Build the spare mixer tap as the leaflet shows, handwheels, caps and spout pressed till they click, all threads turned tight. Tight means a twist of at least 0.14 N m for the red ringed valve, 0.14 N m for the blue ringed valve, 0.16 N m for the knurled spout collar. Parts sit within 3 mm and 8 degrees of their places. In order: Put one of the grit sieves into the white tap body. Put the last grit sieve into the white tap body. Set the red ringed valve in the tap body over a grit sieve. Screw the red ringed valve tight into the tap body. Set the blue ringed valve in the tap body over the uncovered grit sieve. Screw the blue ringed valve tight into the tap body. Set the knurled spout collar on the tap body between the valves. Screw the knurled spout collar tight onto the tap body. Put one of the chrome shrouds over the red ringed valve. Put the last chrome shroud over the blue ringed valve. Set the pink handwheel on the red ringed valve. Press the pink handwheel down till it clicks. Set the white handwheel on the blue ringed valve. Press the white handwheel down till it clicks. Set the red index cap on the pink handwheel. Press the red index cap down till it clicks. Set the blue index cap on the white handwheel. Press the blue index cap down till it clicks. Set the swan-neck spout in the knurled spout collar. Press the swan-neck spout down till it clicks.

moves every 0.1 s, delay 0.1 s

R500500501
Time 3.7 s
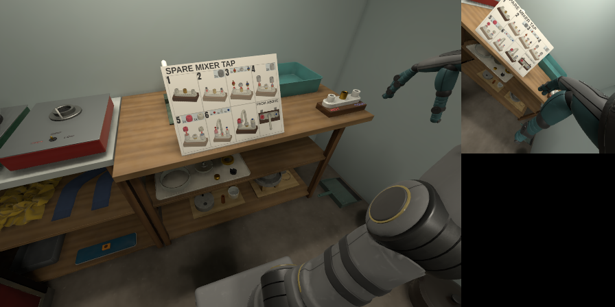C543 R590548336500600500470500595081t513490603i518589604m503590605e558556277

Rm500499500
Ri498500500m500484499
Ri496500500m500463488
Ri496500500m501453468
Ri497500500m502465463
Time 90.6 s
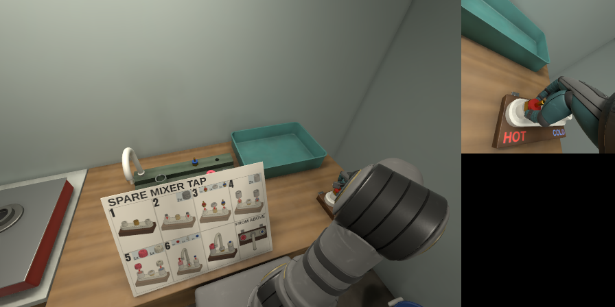C543 R597641351499600498545502589010t517523604i512555605m506538553e543551280

R498499502501535499500t502524491e478498509
R498499503501533499500
R498499503501535500500
R498499503501537499500
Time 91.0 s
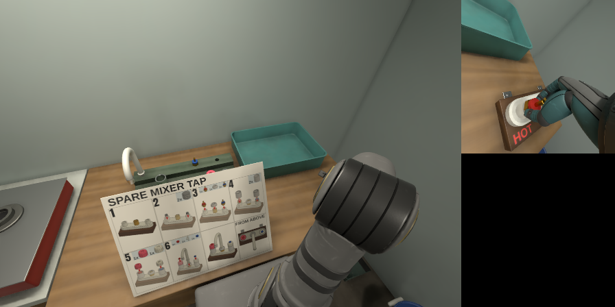C543 R597641351499600499572501569010t516523604i512556605m506538553e537551283

R499499503500541499500
R500499503500550499500t502523491
R500499503500559499500
R500499503500566498500
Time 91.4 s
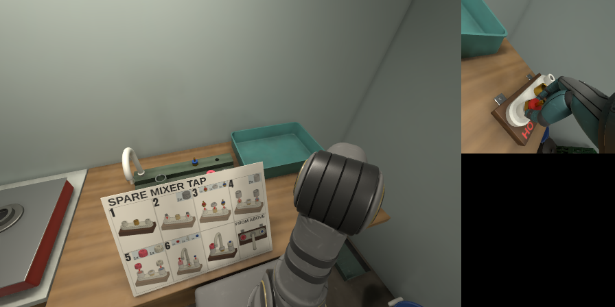C543 R597641351498600500597502526011t516523604i512556605m506538553e533553291

R500499503500568498500
R500499503500569499500
R500499503500569500500
R500499502500569500500
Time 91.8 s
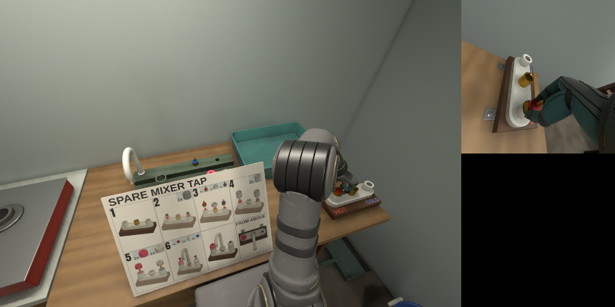C543 R597641351500600501587501451011t514523604i513555605m506538553e531562308

R500499502500569500500
R500499502500569500500
R501500502500568500500
R501500502500567500500
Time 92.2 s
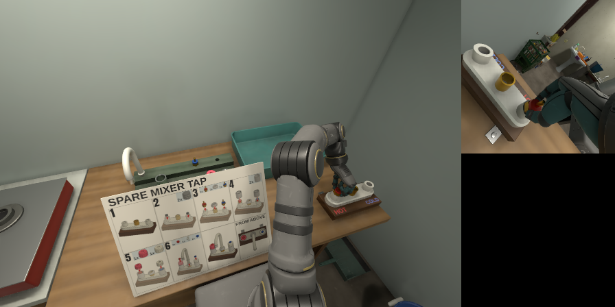C543 R597641352501600501525501403011t514523604i512556605m506538553e538575320

R501499501499561501500
R501499501499551501500
R501499500500538501500
R501499500500523500500t502523492i504476491
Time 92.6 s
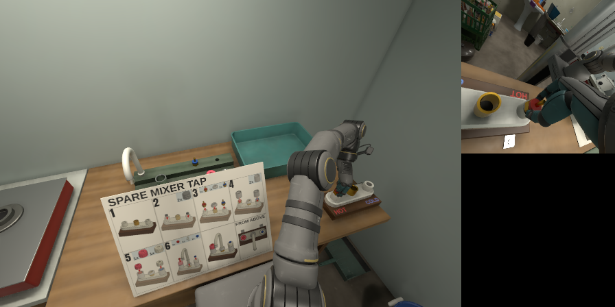C543 R597641352501600500460500409010t514524604i512556605m506538553e550584323

hold
hold
hold
hold
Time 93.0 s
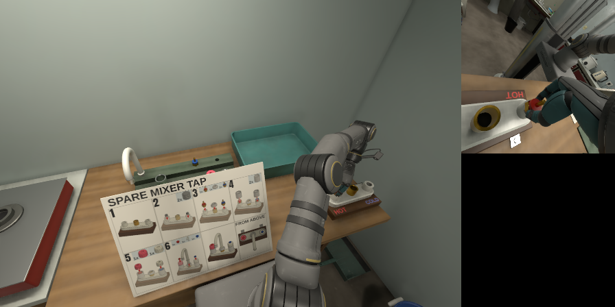C543 R597641352501600500447500415010t513524604i512556605m506538553e551585323

R500499500500499500500t502514496i503485496
Rt500502499i500497499
R500499500500498500500t500499500i500501500
Rt500499500i500501500
R500499500500498500500t500498500i500502500
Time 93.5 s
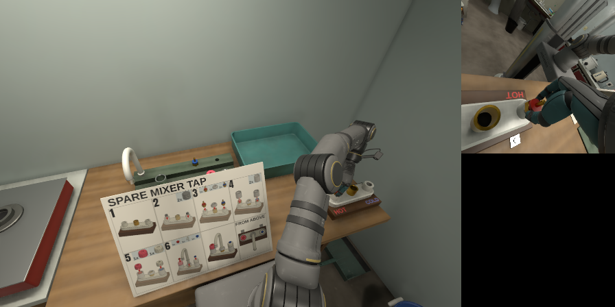C543 R597641352501600500448500414014t513522604i512558606m506538553e551585323

R500500500500497500500t500498500i500502500
R500500501500488500500t500492500i500507500m500499503
R500500501500476500500i500505500m500499506
R499500501500460500500m500498504
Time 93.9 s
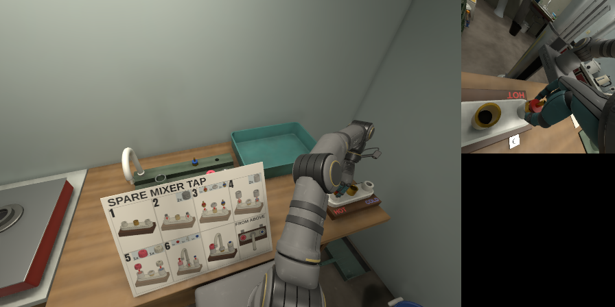C543 R597641352501600500464500407023t513515604i512564606m506536556e549584323

R500500500500447500500m500500506
R500500500500437500500t499500500m500501506
R501500499500432500500m500501507
R501500499499430500500
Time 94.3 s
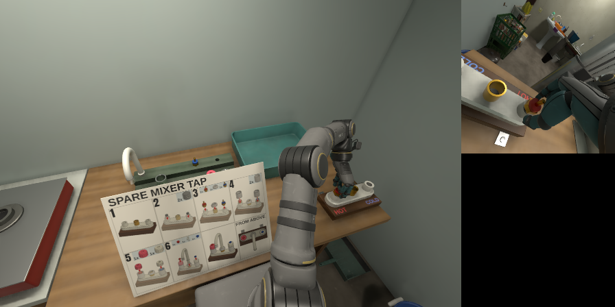C543 R597641352500600501524501403023t513514604i512564606m506536559e537574320

R502501499499430500500m499501506
R502501500500430500500m499502506
R502502501500430500500m499502506
R502502501500430501500m500503506
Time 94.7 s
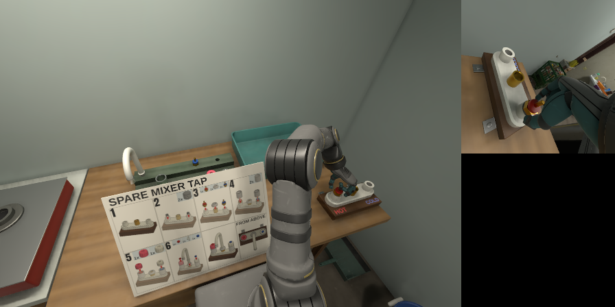C543 R597640352500600501587500450023t512514604i512565606m505535561e529561306

R501502502500430501500m500503506
R499501502500433501500
R498500501500436500500m500501501
R498500501500444500500
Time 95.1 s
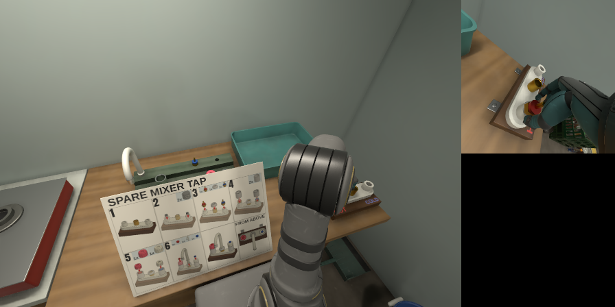C543 R597641352499600500596501527025t512514604i513565606m505538566e532552290

R499500501501454500500m500500499
R500500501501462499500
R500499501500466499500m501499498
R501499501500467499500m501499498e518500488
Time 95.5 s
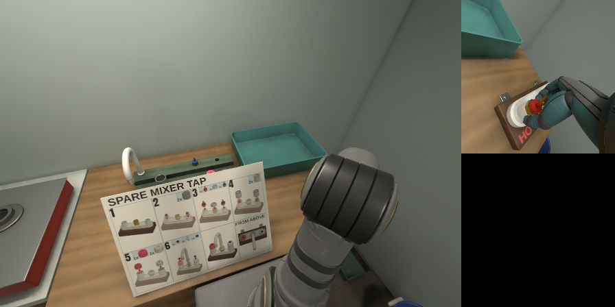C543 R596641352499600500572501569025t512514604i513565606m505538565e537551283

R500499501500466499500m501499498
R500499501500461500500m500499497e525503490
R500499502501454500500m500499497
R500498502501447500500m500498497
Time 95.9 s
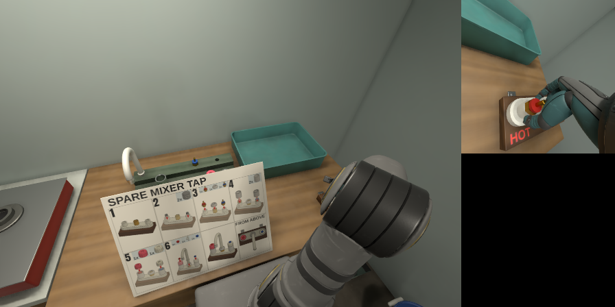C543 R597642351499600498537502593024t512514604i512565606m505537563e544552280

R499498503502440500500
R500498502501435500500
R499499501501433500500
R500500499501438500500
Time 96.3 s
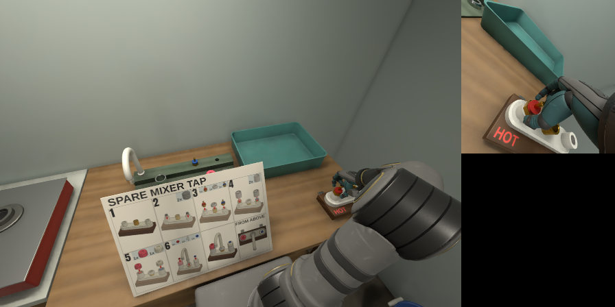C543 R596641352500600499467501594023t512514604i512565606m506536561e558557282

R500501498500448500500m499500500
R500501499500463500500m500501501
R500500500500479500500m500501501
R500500500m500501502
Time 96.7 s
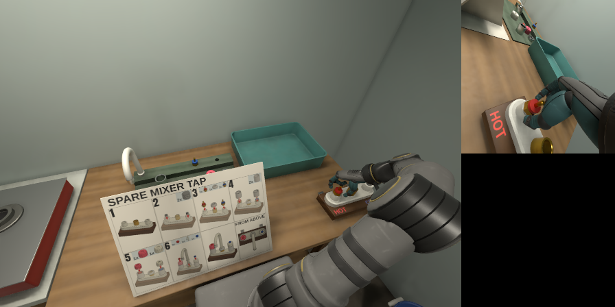C543 R597641352500600500426500567024t512514604i512565606m505536561e567564286

hold
hold
Rt500502500i500497500
R499500500500501500500t500508500i500491500
R499500500500502500500t500512500i500487500
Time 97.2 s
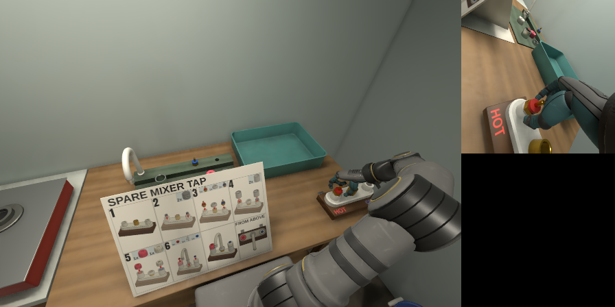C543 R597641352500600500424500565020t512517604i512562606m505537563e568564286

Rt500511500i500488500
R500500501500502500500t500504500i500497499
Rt501508497i502489496m500500499
R500500501500502500500t502517494i504480492m500500497
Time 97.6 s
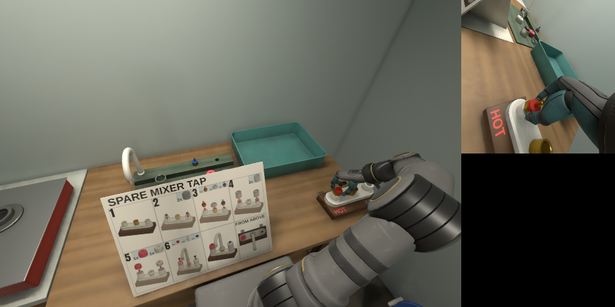C543 R597641352500600500426500567013t512521605i512556606m505537563e567564286

R499500500500503500500t503524491i505474489
R499499500500511500500t501517495i502481494m500500497
R499499500500521500500t501510498i502489497m500500497
R500499500500536500500t501513497i502487496
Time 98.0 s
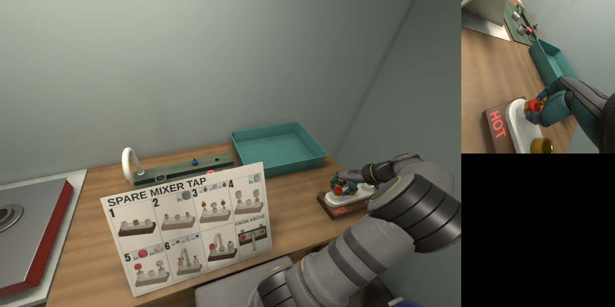C543 R597641352500600500433500575012t512521604i512555605m505537559e565562285

R500499500500548500500t502516496i503484495m500500497
R500500500500557500500t503519494i503482493
R500500500500562500500t503517495i502483494m500500498
R499500500500562500500t503511497i501490497m500500498
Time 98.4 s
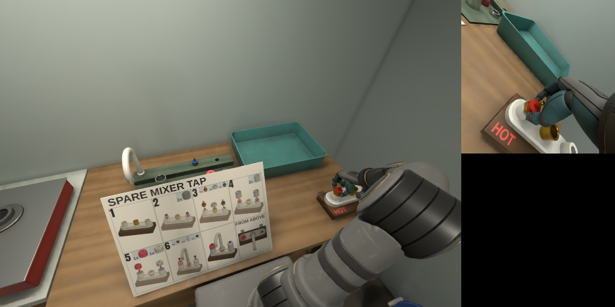C543 R597641352499600500488500599012t511521604i514554605m505537556e554555281

R499500499499561500500t504514496i501487496m500500498
R499500500500553500500t504518495i502484495m500500498
R499500501500543499500t504519494i503480493m500501498
R499500501501536499500t504521493i504477491
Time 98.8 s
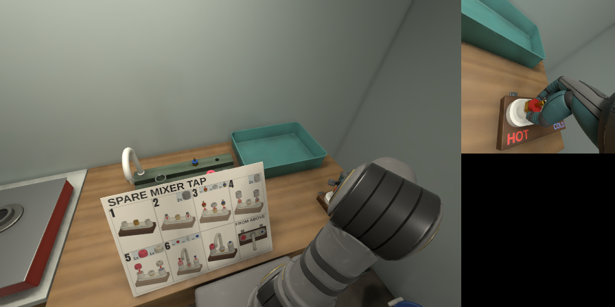C543 R597641351499600499550501587011t512523604i512556605m505537554e542551280

R499500502500532499500t505523492i505475490
R499499502500531500500
R499500502499535500500e484501515
R499500502499541499500
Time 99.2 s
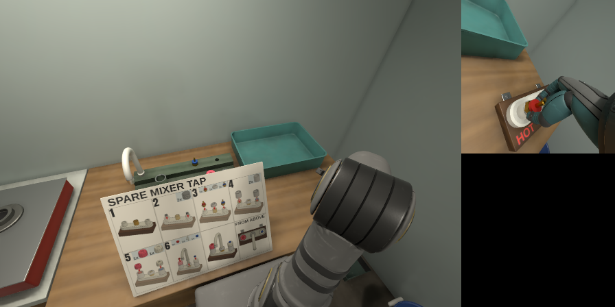C543 R596641352498600500578502562011t511523604i512555605m505538553e537551283

R500499502499548498500
R500499502499555498500
R500499502499560498500
R500499502499564498500
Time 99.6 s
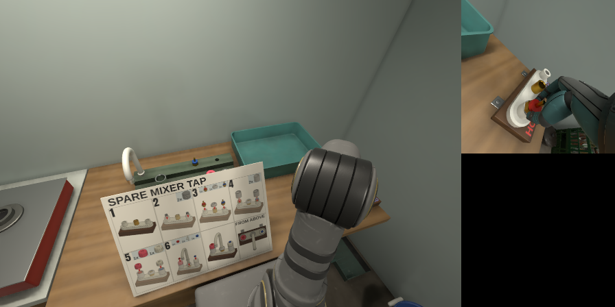C543 R597641352498600501600502507011t511523604i512555605m505538553e533553292

R500499502499564499500
R500499502498561499500
R500500502498555500500
R499500502499546500500
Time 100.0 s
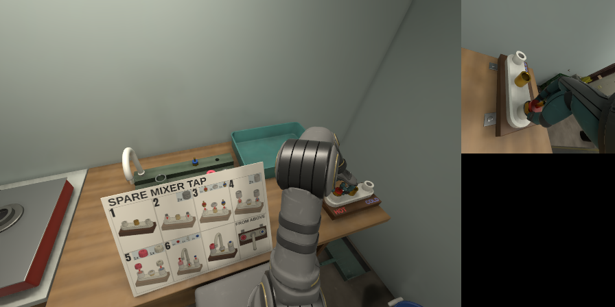C543 R597641352500600501580501440011t508523604i512555605m505538553e532561307

R499500501499537500500t510523491
R499499501499531500500
R499499501499526501500
R499499501499521501500t513523492
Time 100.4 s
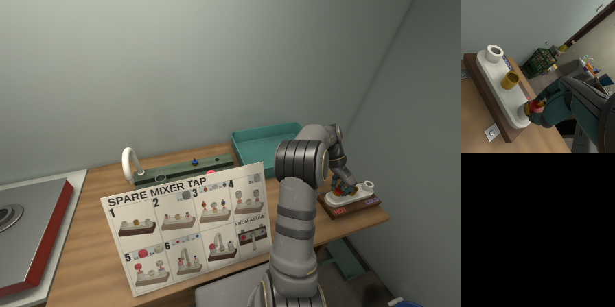C543 R597641352500600501551501414011t506523603i513555605m505538553e535568314

R498499501499515501500
R499500501500494500500t515523492i504477491
R499500501
Rt516524491
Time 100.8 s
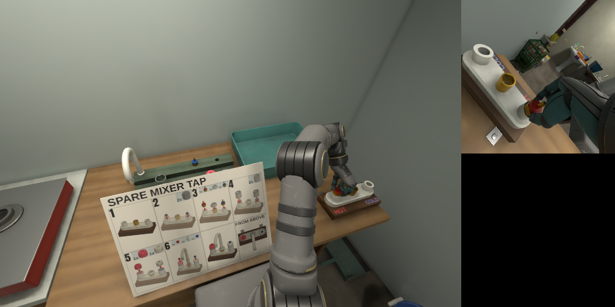C543 R597641351500600502549501413010t508523604i517554606m505538553e535568315

Ri500476489
hold
R501500501500500500500
Rt514524491i502476490
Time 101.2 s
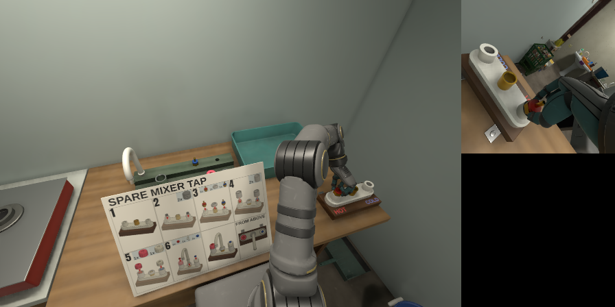C543 R597641351500600502551501414011t509523604i515554605m505538553e535568314

hold
Ri503478491
R499500501
R500500501500500500500
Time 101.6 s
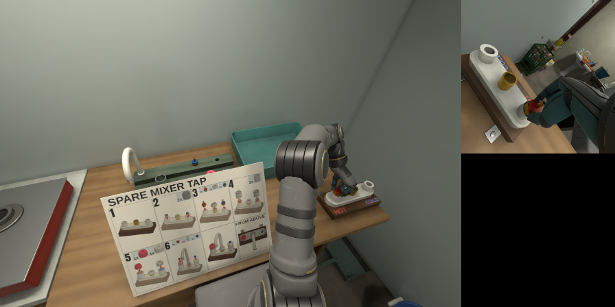C543 R597641351501600502551502414011t509522604i514554605m505538553e535567314

Rt515525490i502477491
R501500501
Ri500476489
Ri498475488
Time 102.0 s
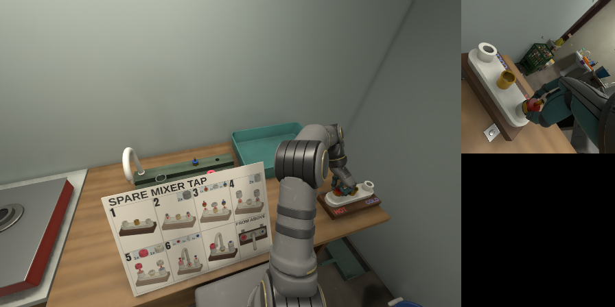C543 R596641351501600503551502414011t513523604i520554606m505538553e535567314

hold
Rt513524490i500476489
Rt514525490i503479491
Rt509516496i501487496
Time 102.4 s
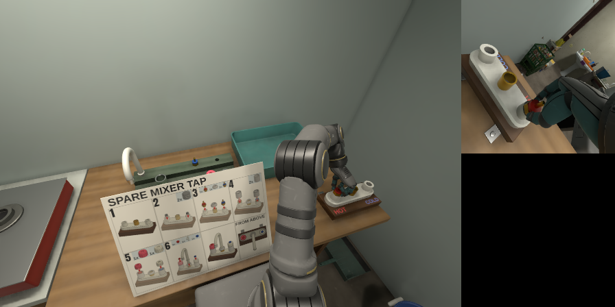C543 R597641351501600503551502414012t512522604i515554605m505538553e535567314

Rt501503500i499497500
Rt500499500i500501500
Rt500499500
Rt500498499i499501499
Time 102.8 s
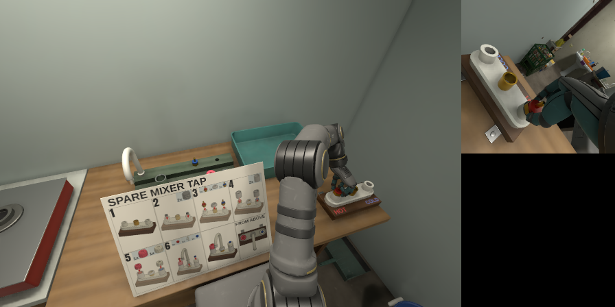C543 R597641351501600502551502414015t510520604i513557605m505538553e535567314

Rt501498500i500502500
Rt501493500i499507500m500499503
Rt502494500i500509500m500499506
Rt502496500i500506500m500498506
Ri500502500
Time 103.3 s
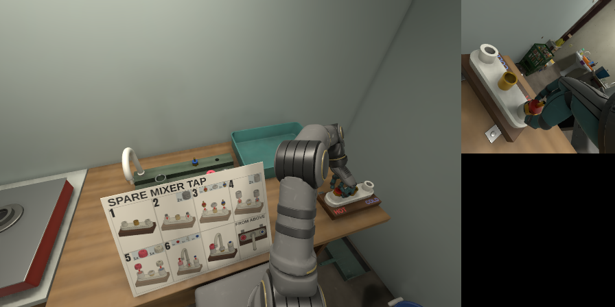C543 R597641351501600502551502414024t512514604i513564605m505537556e535567314

Rm500499505
Rm500499505
Rm500500505
Rt500501500m500501505
Rm500502505
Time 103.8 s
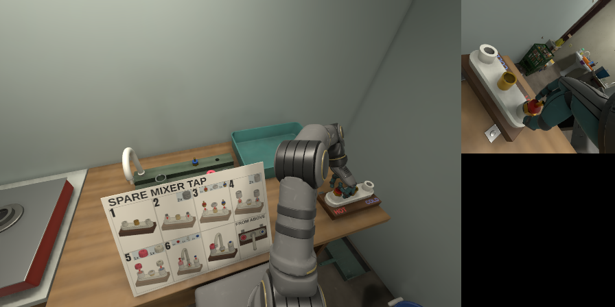C543 R597641351501600502551502414024t513513604i513565605m505535561e535567314

Rm500503504
hold
R501494501499500500500
R500487501
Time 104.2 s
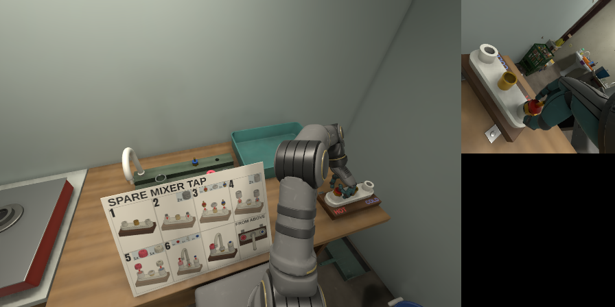C543 R597641351501600502551502414025t513514604i513565605m505538566e535567314

R492476500499496500500m500499498
R481469499499490500500m500499497
R465466500499483500500m500499497
R451467503499477500500m500499498
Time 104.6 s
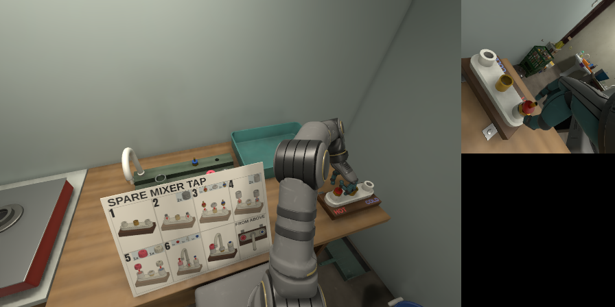C543 R593634351501600501556501417024t513514604i513565605m505537564e531562308

R442471508500472500500
R438476512500468500500
R437480516499465500500
R436484519499463500500
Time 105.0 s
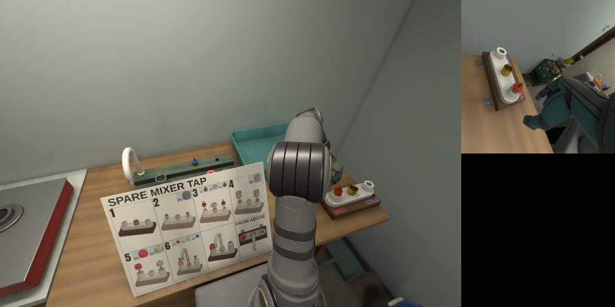C543 R574624354501600502580500440024t513514604i513565605m505537562e526554295

R436486522499461500500
R436489523499459501500
R437491525499457500500
R437493526500455500500
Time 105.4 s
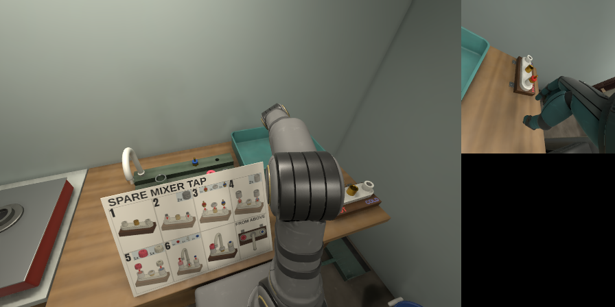C543 R550619362500600500599500488024t513514604i513565605m505536562e524552287

R437495527500454500500
R437496527500454500500
R438498528500454500500
R438500528500454500500
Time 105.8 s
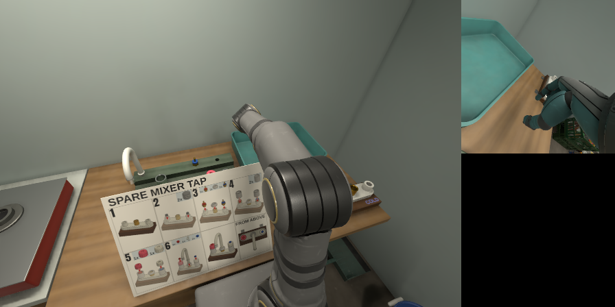C543 R532618370501600500594499534024t513514604i513565605m505536562e523551284

R438502529500453500500
R438504529500454500500
R438507529500455500500
R438508528500456501500
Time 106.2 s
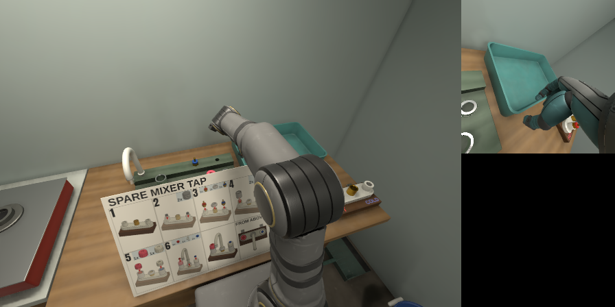C543 R511619380501600500563499578024t513514604i513565605m505536562e520552286

R438511527500457501500
R439513527500459501500
R440517527501461501500
R441520526501463501500
